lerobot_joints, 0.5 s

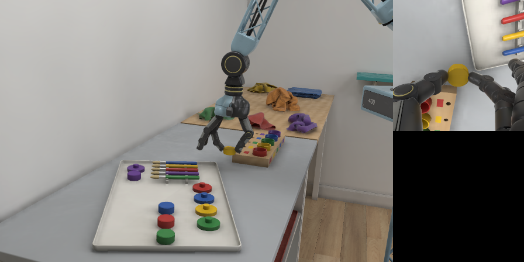R joints 19 39 -3 119 5 21 -3, 582 -208 84, 1 0 -100, 91 -41 1, 34, tips 0 -30 176, 30 95 176, 0 27 177, -30 94 176. Torso joints 553. Base. Camera 962 1182 510, -18 -95 -25, -98 18 4
{"j1.pos": 19.4, "j2.pos": 39.1, "j3.pos": -2.8, "j4.pos": 119.2, "j5.pos": 5.3, "j6.pos": 21.1, "j7.pos": -2.7, "grip.pos": 22, "thumb_x.pos": 0.0, "thumb_y.pos": -30.3, "thumb_z.pos": 175.6, "index_x.pos": 30.3, "index_y.pos": 95.2, "index_z.pos": 175.7, "middle_x.pos": 0.0, "middle_y.pos": 27.0, "middle_z.pos": 177.4, "ring_x.pos": -30.3, "ring_y.pos": 94.0, "ring_z.pos": 175.9, "t1.pos": 553.5, "forward.pos": 0.0, "left.pos": 0.0, "turn_left.pos": 0.0}

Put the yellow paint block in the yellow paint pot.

{"j1.pos": 33.7, "j2.pos": 35.1, "j3.pos": -2.5, "j4.pos": 127.8, "j5.pos": 4.5, "j6.pos": 17.1, "j7.pos": -11.1, "grip.pos": 13, "thumb_x.pos": 0.0, "thumb_y.pos": -22.9, "thumb_z.pos": 173.7, "index_x.pos": 30.3, "index_y.pos": 94.8, "index_z.pos": 175.9, "middle_x.pos": 0.0, "middle_y.pos": 15.4, "middle_z.pos": 174.5, "ring_x.pos": -30.3, "ring_y.pos": 94.1, "ring_z.pos": 175.8, "t1.pos": 553.5, "forward.pos": 0.0, "left.pos": 0.0, "turn_left.pos": 0.0}
